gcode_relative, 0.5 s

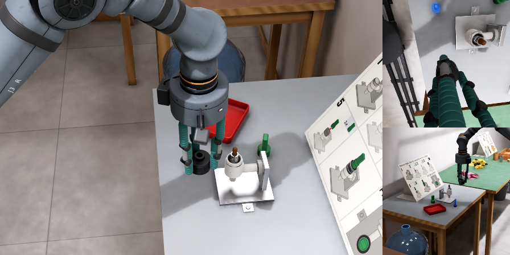R 567 65 155, 1 0 -100, 78 62 1, 41. Camera 485 -597 936, 7 69 -72, 99 -11 -1

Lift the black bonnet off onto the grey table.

G91 G1 X-8.8 Y-4.6 Z-100.1 A0.1 B0.0 C-18.8 S33.8
